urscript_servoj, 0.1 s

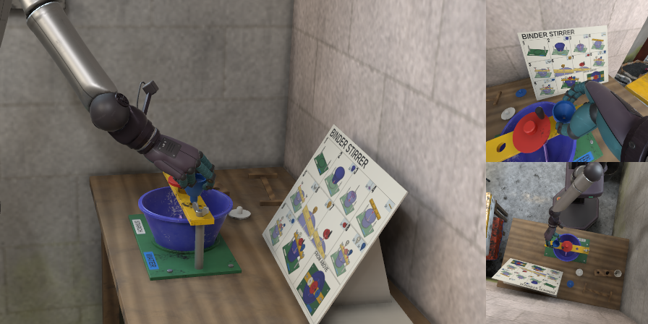R joints -17 26 -53 122 111 33 -63, 527 -150 180, 43 40 -81, 68 -73 0, 45, tips 15 16 124, 24 76 125, 7 76 125, -10 43 56, -22 41 51. Torso joints 657. Base. Camera -10 -1604 746, 39 87 -32, 92 -39 4
servoj([-0.2936, 0.4558, -0.9187, 2.1337, 1.9421, 0.5792, -1.0984])
rq_move(135)
set_thumb([0.015, 0.016, 0.124])
set_index([0.024, 0.076, 0.125])
set_middle([0.007, 0.076, 0.125])
set_ring([-0.010, 0.043, 0.056])
set_little([-0.022, 0.041, 0.051])
set_torso([0.657])
set_base([0.000, 0.000, 0.0000])

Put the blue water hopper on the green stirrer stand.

servoj([-0.2967, 0.4585, -0.9168, 2.1330, 1.9480, 0.5768, -1.0996])
rq_move(174)
set_thumb([0.016, 0.030, 0.122])
set_index([0.023, 0.069, 0.124])
set_middle([0.006, 0.069, 0.124])
set_little([-0.021, 0.041, 0.051])
